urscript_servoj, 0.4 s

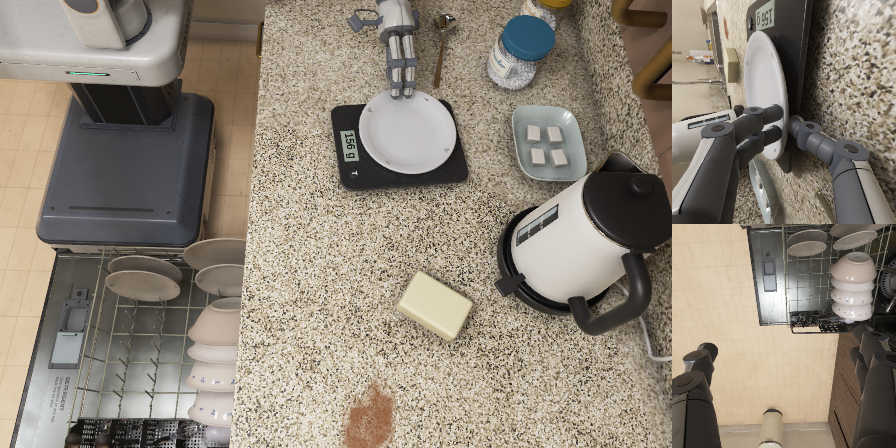R joints -18 111 244 0 -111 -72, 640 21 977, 0 0 -100, 0 100 0, 126, tips 0 -75 146, 12 74 147, -12 74 147. L joints 90 99 112 59 -87 -78, 264 728 947, 86 13 -50, -49 -7 -87, 2, tips 0 10 146, 12 -9 146, -12 -9 146. Torso joints 474. Camera 837 566 1660, -40 7 -91, -1 100 7
servoj([-0.3125, 1.9382, 0.244, -0.0006, -1.9391, -1.2584]) # right
rq_move(0) # right
set_thumb([0.000, -0.075, 0.146]) # right
set_index([0.012, 0.074, 0.147]) # right
set_middle([-0.012, 0.074, 0.147]) # right
servoj([1.5640, 1.7312, 0.112, 1.0348, -1.5154, -1.3547]) # left
rq_move(251) # left
set_thumb([0.000, 0.010, 0.146]) # left
set_index([0.012, -0.009, 0.146]) # left
set_middle([-0.012, -0.009, 0.146]) # left
set_torso([0.474])

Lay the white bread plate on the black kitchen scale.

servoj([1.5862, 1.7654, 0.114, 0.9935, -1.5634, -1.3329]) # left
rq_move(156) # left
set_thumb([0.000, 0.038, 0.144]) # left
set_index([0.012, -0.034, 0.146]) # left
set_middle([-0.012, -0.033, 0.146]) # left
